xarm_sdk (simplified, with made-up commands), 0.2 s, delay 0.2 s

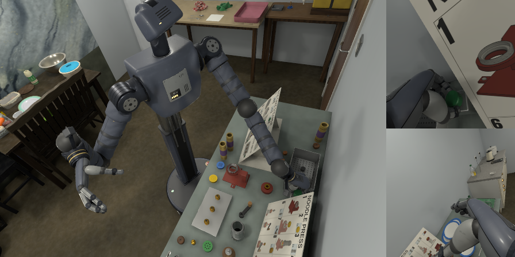R 401 -439 1383, 70 56 -44, 63 -77 1, 96, tips 15 -12 123, 21 106 124, 4 106 125, -13 107 122, -28 104 102. L 682 199 897, 0 0 -100, -71 -71 0, 19, tips 15 -23 124, 15 -70 126, 7 -44 72, -10 -40 63, -21 -40 57. Base. Camera 850 -358 1963, -59 31 -74, 60 78 -15
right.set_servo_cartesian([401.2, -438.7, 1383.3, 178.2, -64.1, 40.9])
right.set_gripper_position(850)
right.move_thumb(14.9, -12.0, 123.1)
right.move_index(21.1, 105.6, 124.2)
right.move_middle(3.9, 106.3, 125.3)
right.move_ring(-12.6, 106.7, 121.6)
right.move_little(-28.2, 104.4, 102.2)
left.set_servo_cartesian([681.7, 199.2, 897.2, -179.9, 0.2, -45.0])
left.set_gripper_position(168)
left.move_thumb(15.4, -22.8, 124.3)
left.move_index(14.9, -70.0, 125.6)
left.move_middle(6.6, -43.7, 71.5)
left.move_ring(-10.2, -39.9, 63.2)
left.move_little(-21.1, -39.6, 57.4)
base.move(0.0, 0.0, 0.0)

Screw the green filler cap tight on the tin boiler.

right.set_servo_cartesian([400.5, -438.4, 1383.6, 178.2, -64.1, 40.9])
left.set_servo_cartesian([681.1, 199.3, 896.6, -180.0, 0.0, -82.1])
left.set_gripper_position(35)
left.move_thumb(15.5, -35.0, 121.5)
left.move_index(16.6, -55.8, 122.1)
left.move_middle(6.7, -43.7, 67.1)
left.move_ring(-10.1, -39.7, 59.3)
left.move_little(-20.4, -39.4, 54.7)
